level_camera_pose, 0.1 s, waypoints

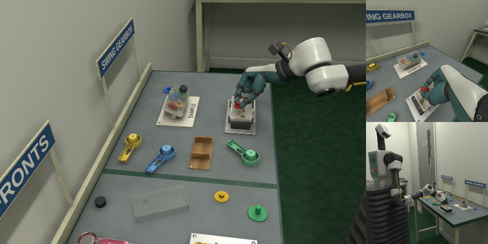R 137 516 781, -52 82 -24, -42 0 91, 1, tips 15 36 124, 16 59 125, 6 45 63, -10 43 56, -22 42 51. Base. Camera 585, -3 60 80, 100 5 0
R534629445448582476458500591001t500500500i500500500m500500500r500500500l500500500 B500500500

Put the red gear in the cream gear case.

R534630444449582475457500590000t501513496i502488496m500500501r500499500
